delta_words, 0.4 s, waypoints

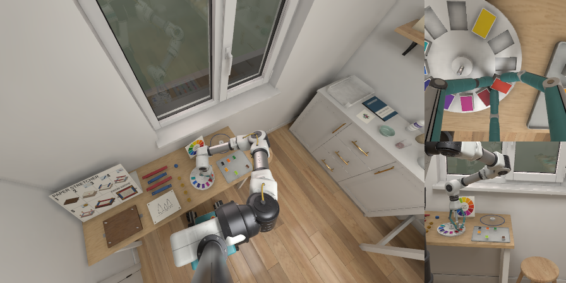R -22 1219 342, 14 99 1, 98 -14 14, 16, tips 0 -10 197, 16 7 198, -15 7 199. Base. Camera 1996, 0 89 46, 100 0 0

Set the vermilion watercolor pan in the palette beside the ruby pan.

R right 0 tipaway 0 open 5t500498500i502501500m498501500 B500499500
